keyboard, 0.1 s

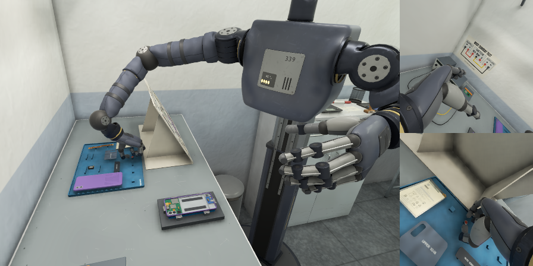R -250 547 833, 0 100 0, 86 0 51, 10, tips 18 29 107, 17 65 108, 7 43 74, -10 40 66, -21 39 60. L 149 170 319, -88 32 35, 37 1 93, 96, tips 15 12 123, 21 -106 124, 4 -106 125, -13 -107 122, -28 -104 102. Base. Camera 555, 2 45 89, 100 -5 0

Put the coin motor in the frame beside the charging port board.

R> f1 s1 x1
